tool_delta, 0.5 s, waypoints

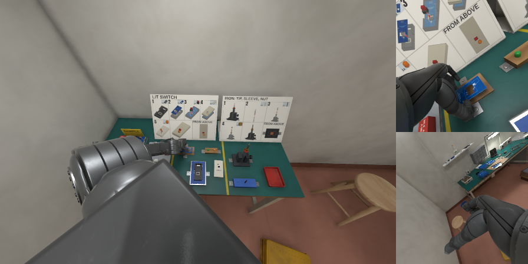R 535 84 -35, 53 37 76, 73 25 -64, 81, tips 13 -10 103, 18 89 104, 3 90 105, -11 90 102, -24 88 86. L -79 712 439, 16 99 -1, -4 0 -100, 31, tips 13 -9 92, 13 -69 92, 5 -37 63, -9 -34 56, -18 -33 50. Base. Head 45 51. Camera 748, 0 78 63, 100 0 0

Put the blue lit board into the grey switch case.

R500500500 L497499520500500500500t500501500i500500500m501500500r500500500l501500500 B500500500
